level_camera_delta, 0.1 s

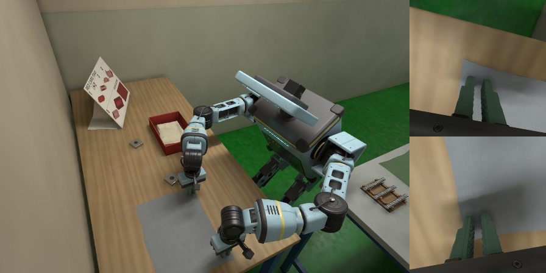R -6 874 680, -1 100 -1, -89 -1 -45, 12. L 128 874 413, 0 100 0, -89 0 -46, 11. Base. Camera 1688, 4 63 77, 100 -6 0

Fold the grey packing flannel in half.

R525501513500500499501 L524501512500500500501 B500500500
